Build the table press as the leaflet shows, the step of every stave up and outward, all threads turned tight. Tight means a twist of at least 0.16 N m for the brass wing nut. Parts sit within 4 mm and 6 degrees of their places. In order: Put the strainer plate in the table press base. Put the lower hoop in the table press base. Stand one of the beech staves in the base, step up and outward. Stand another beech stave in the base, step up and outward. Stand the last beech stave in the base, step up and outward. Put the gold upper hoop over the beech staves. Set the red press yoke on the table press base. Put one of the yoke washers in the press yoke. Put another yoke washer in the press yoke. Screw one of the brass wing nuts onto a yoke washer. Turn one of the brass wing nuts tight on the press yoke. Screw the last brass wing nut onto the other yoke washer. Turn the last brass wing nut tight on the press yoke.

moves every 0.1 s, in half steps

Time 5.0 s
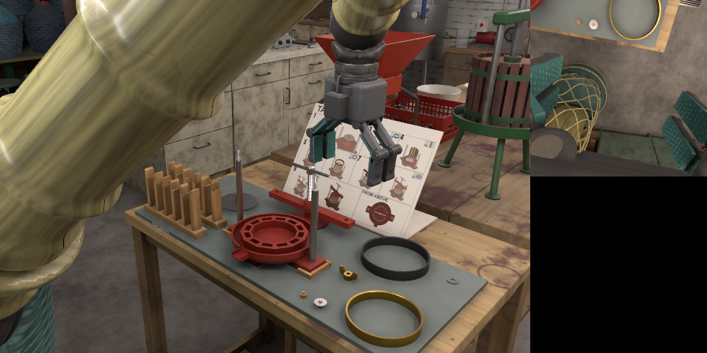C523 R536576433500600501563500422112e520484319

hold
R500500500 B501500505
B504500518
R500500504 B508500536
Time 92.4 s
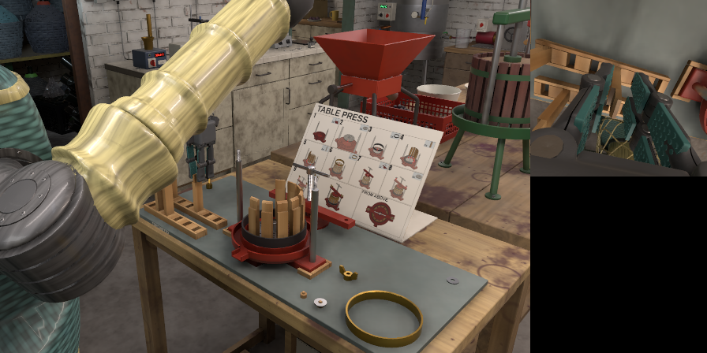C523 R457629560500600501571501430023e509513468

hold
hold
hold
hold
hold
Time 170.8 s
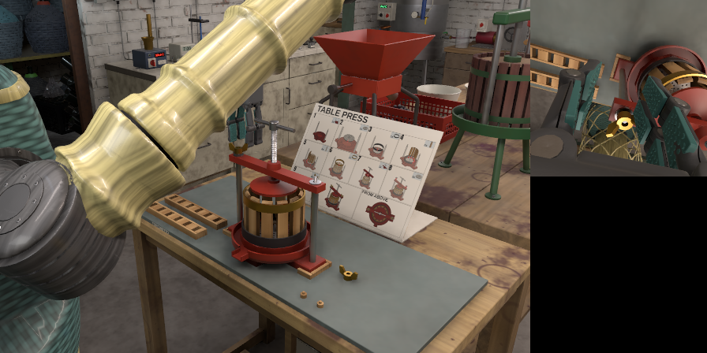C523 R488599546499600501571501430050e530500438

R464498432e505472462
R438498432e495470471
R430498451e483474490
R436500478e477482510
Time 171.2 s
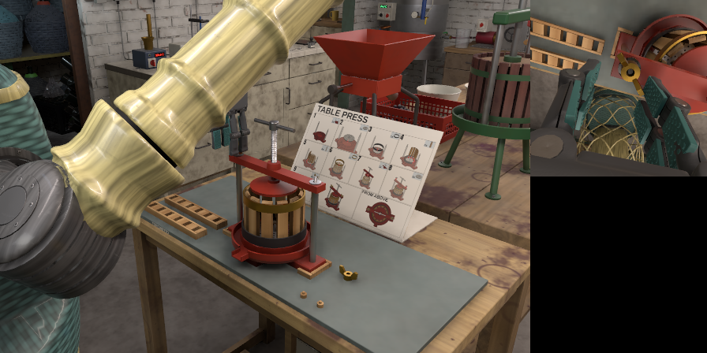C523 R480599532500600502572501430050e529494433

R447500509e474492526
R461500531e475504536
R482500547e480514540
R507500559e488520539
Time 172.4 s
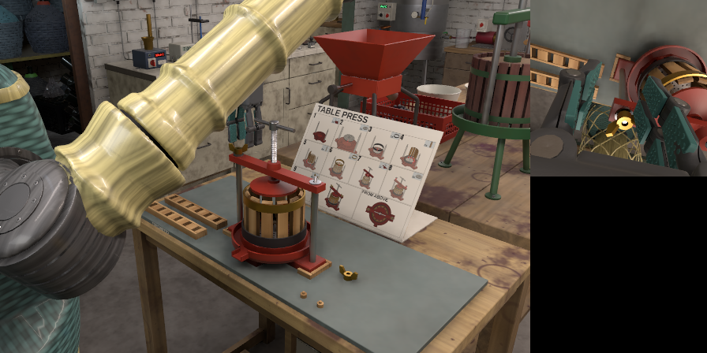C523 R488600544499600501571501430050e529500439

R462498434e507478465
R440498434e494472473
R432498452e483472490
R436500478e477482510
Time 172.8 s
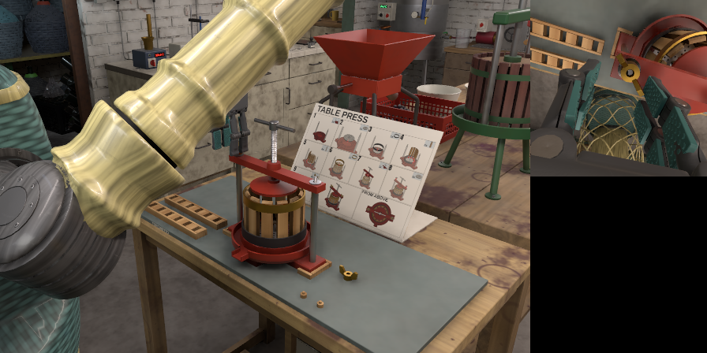C523 R478600531500600502572501430050e529494433

R447500509e476492526
R461500531e477504536
R482500547
R505500559
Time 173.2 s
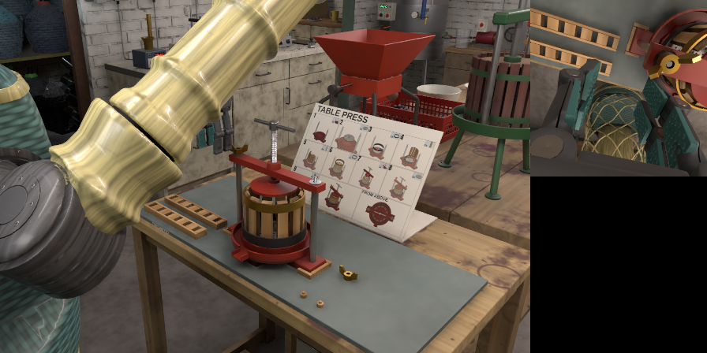C523 R470600536500600501571501430050e524494439

R536500568e499528532
R560502566e510536525
R568502546e517530510
R562502520e520518496
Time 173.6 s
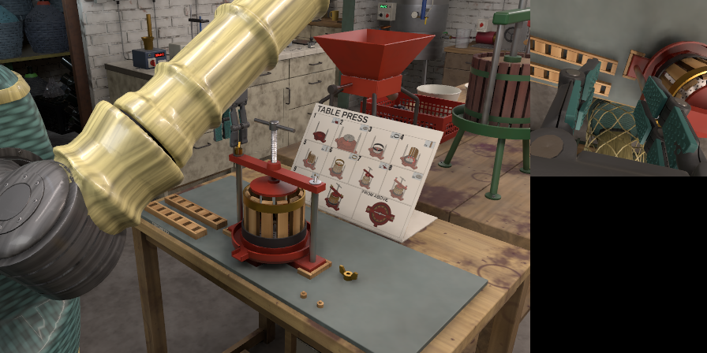C523 R480600549499600500572501430050e525501445

R549498492e524506480
R537500471e525496466
R516500453e520488460
R497498445e516482461
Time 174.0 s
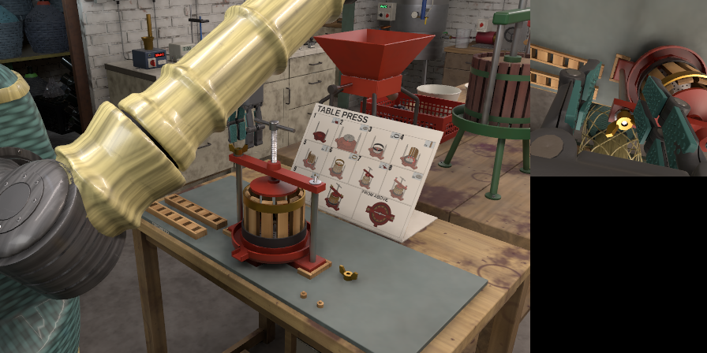C523 R488600545499600501572501430050e530501439

R476496454e504482474
R465494471
R473496487
hold
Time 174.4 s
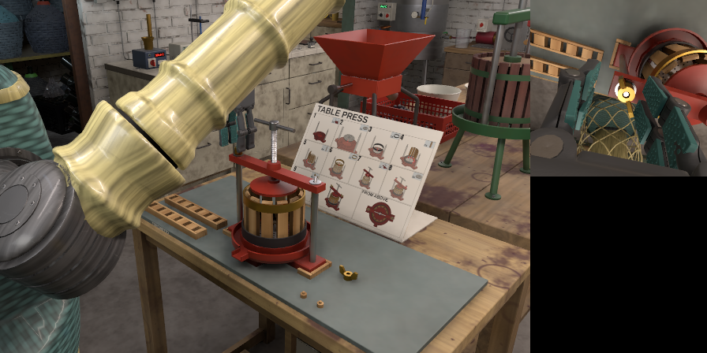C523 R483599538500600501572501430050e530497435

hold
hold
hold
R505498490500500500486
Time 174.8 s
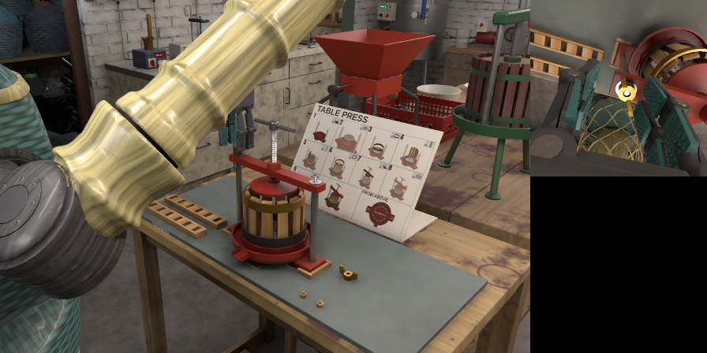C523 R483599538500600501572501430050e530497435

R510500481500500500460
R507500485500500500460
R501500494500500500466
hold
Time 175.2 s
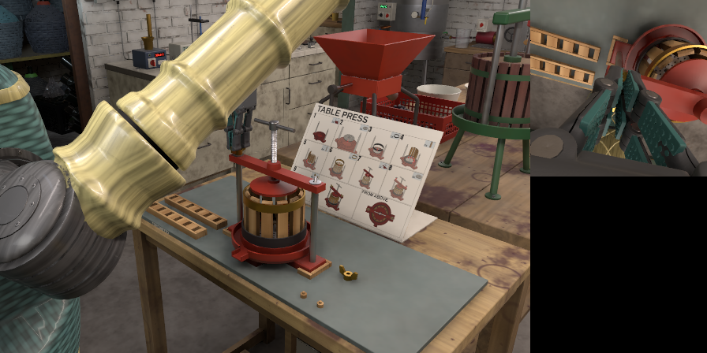C523 R485599535499600501572501430005e531496433

hold
hold
R498500500498508500500
R498500500498546500500e484484503
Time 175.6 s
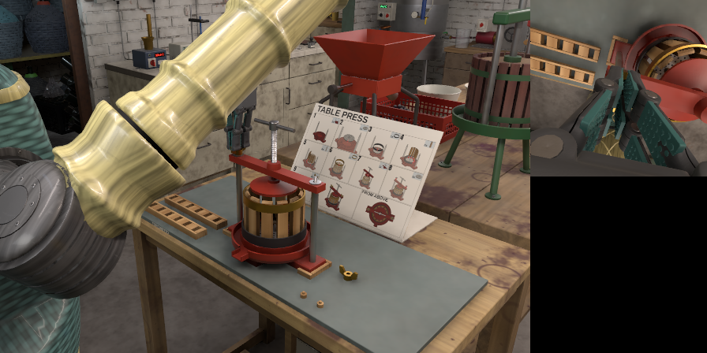C523 R485599535500600501571501430004e530496433

R498500500498588500500
R500498498500606502500e453454504
R500498498500612502500e449454503
R500498498498610502500e443454507
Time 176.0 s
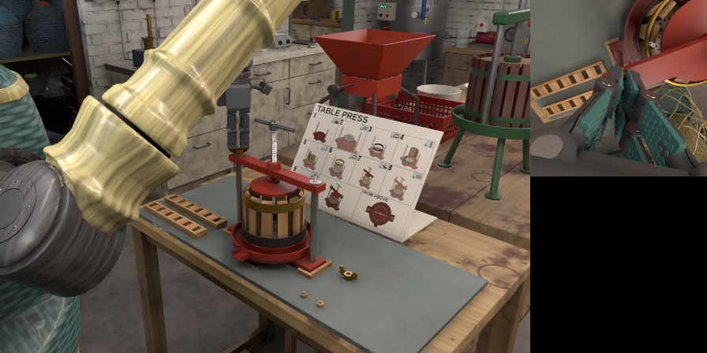C523 R485599535500600502514502401004e521487433

R500498500498602502500e443456509
R500498500500566500500
hold
R500498500500506500500
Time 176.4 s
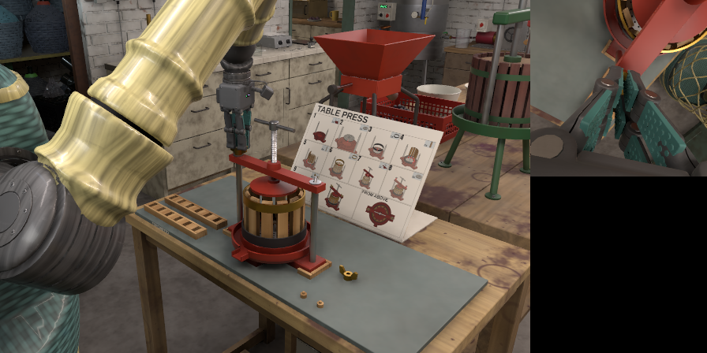C523 R485599535500600501457501410004e513481435

hold
R500498500500502500518
hold
hold
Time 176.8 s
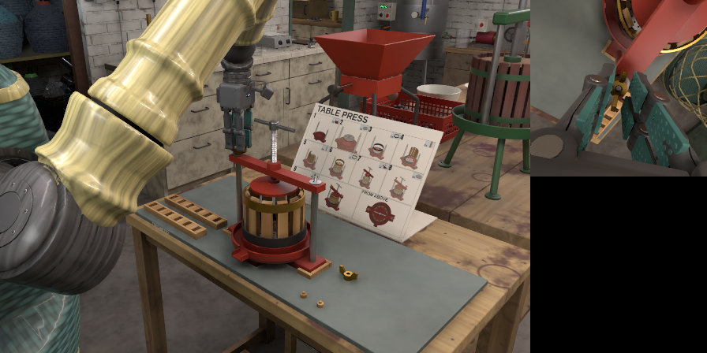C523 R485599535499600501457501410019e513481435

hold
R498498500
R498486500
R500474500500494500500e505498488
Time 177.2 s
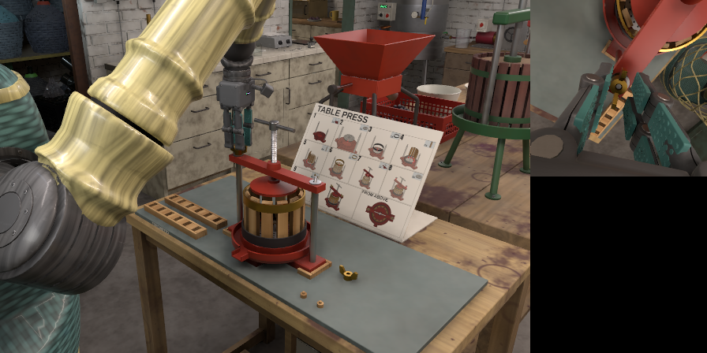C523 R485597535500600501457501410024e512480434

R504478502500482500500e517506490
R512490505500472500500e524516496
R523496510500462500500e532524497
R533496513500456500500e536530497
